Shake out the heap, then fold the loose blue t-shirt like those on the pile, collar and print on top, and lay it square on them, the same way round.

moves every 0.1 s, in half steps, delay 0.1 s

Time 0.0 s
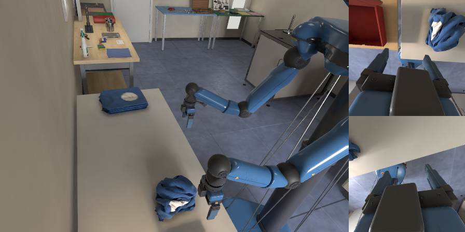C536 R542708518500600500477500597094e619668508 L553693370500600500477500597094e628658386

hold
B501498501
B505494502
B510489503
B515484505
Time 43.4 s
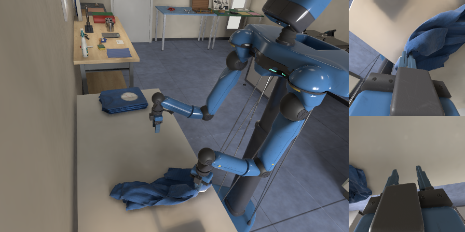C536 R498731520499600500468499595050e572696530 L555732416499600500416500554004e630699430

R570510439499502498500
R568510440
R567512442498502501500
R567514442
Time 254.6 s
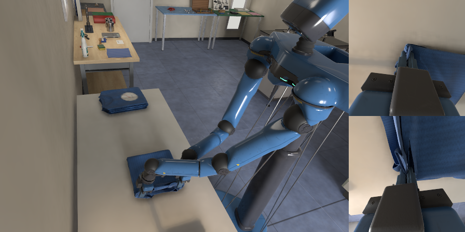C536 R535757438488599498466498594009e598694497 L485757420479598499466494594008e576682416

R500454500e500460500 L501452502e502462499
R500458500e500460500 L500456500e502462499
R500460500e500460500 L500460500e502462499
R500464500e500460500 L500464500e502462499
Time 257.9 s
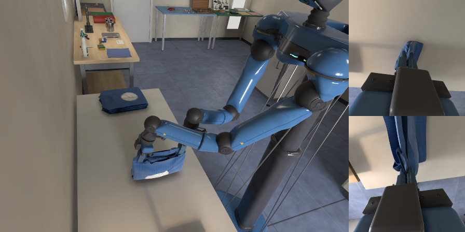C536 R530704452482598495465498594008e600673503 L481704434476597499466492594008e574656422

R491452532499496509500 L494454522501496502500
R491454532499494509500 L494454522502494504500
R493460531499492509500 L496458521502492504500
R491462532500490511500 L497462519502490504500
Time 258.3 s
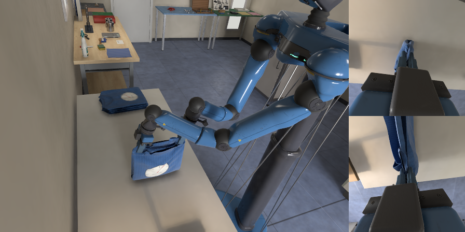C536 R528693459476597493462497593008e600673505 L479693439474596498463492593008e572654425

R493466535500488511500 L503468514502488506500
R495468541501484513500 L510468513503484507500
R497472546503478514500 L519472510505478507500
R499472550507474512500 L526472507507472506500
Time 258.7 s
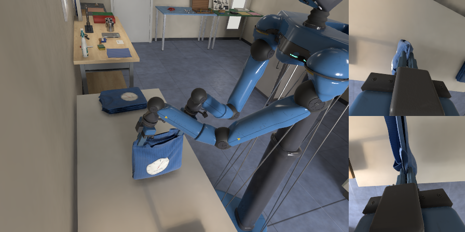C536 R527686467468594490454494588008e602674508 L480686442470595497455488589008e572654427

R498474553509470511500 L534474503507470508500
R497476555512468513500 L538478502507468508500
R495480552512468513500 L540480503509466507500
R495482547513468510500 L542482502510466509500
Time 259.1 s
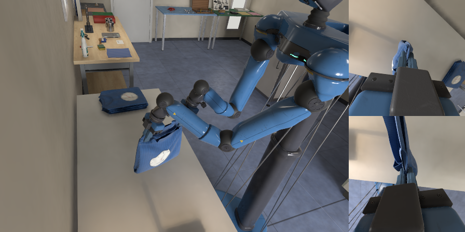C536 R526680479462592488436484575008e606675513 L487680443465594495437481575008e578658427

R497484545513468510500 L545484503510466509500
R498486542513468510500 L548486506510466509500
R497486540515468509500 L551488507510466509500
R496486538515468511500 L553488509510468509500
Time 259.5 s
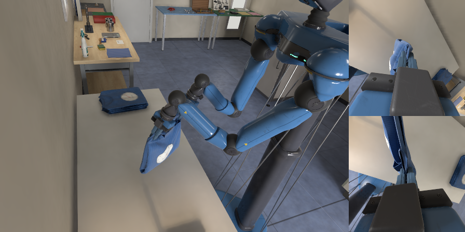C536 R525677489458590486422472556008e608676516 L497677444461592493422470555008e586664427

R495488536515470511500 L556488510513468510500
R498490533515470509500 L558490511513468510500
R499492530514470507500 L558492511513470510500
R499492529514470507500 L559494513515470509500
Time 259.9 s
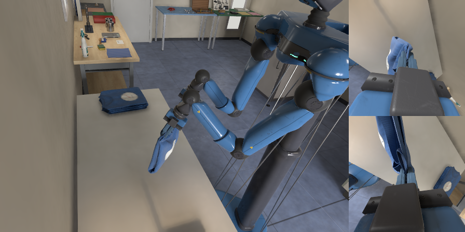C536 R524674497455588486413461532008e609676518 L509674446456589491414460531008e596669427

R499494524514472507500 L558494515514472507500
R502496521514474507500 L554496515512474508500
R503496518514474507500 L552498517515474509500
R502496516512474508500 L552496517515476509500
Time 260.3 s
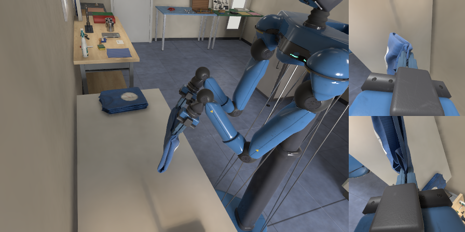C536 R524673502454587485411455508008e610676519 L522673449451587490413452508008e606672426

R502496514511476506500 L552496517515478509500
R503496514511480506500 L551498520516480507500
R505496511509482507500 L546498518515482505500
R506498509509484505500 L538498515513486505500
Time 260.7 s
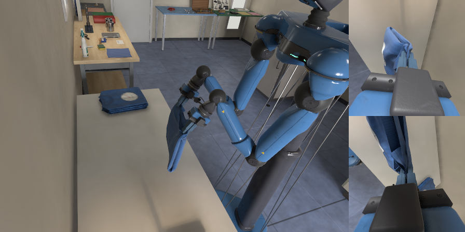C536 R525673506452586484414450488008e611676520 L533673454447585492417447487008e615675424

R505500507506486504500 L531498513512488504500
R504498505505488502500 L525500509512490502500
R503498503505490502500 L520500507511494500500
R503498501503492503500 L513500505510496498500
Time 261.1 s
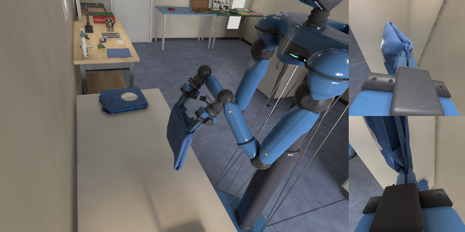C536 R526672507452586483417449477008e613677520 L541672456445584495420446474008e620676422

L508498503506496500500
hold
hold
hold
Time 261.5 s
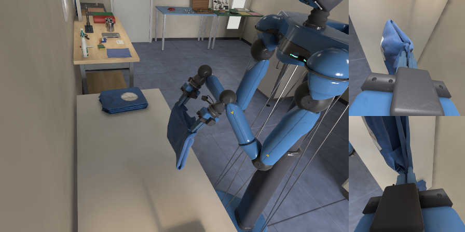C536 R526672507451585482419448473008e613677520 L543672457446584497421448469008e621676421

hold
R500500500 L500500500502500499500
hold
hold
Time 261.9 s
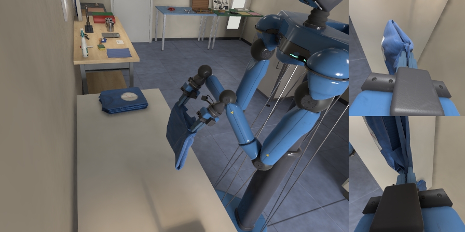C536 R526672508451585482419448473008e613677520 L543672457446584498420448469008e621676421

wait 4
B501497500
B502493501
B503487501
B504482501
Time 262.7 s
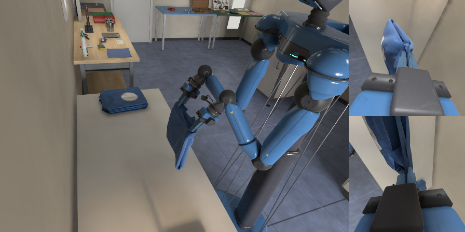C536 R526672508451585482419448473008e613677521 L542672458446584498420448469008e620676422

B506476502
B507471503
B508467503
B509463503
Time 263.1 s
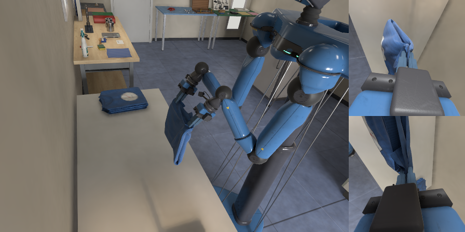C536 R522672518451585482419448472008e609677531 L539672467446584498420448468008e617676432

B510458503
B511454504
B512450505
B513447505
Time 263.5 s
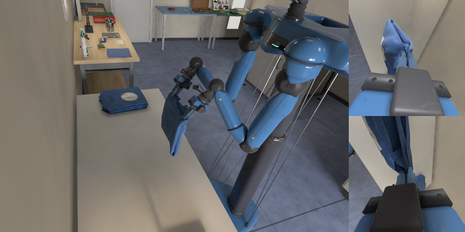C536 R516672534452586481419448472008e602677548 L533672484446584497421448467008e612676450

B513444504
B514441505
B515438505
L500498500 B516437505
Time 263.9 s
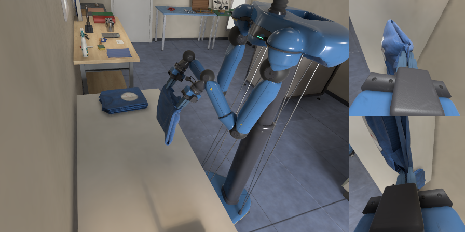C536 R506672557452585481420448470008e593677572 L524672507446584496421448466008e604676473

B516435506
B516434506
B516433506
B516432506
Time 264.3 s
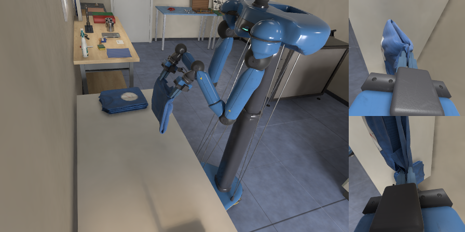C536 R495672582452585480420448469008e581677599 L514672533447584495422448465008e594676501

B516432506
B516434505
B516435505
B516435505
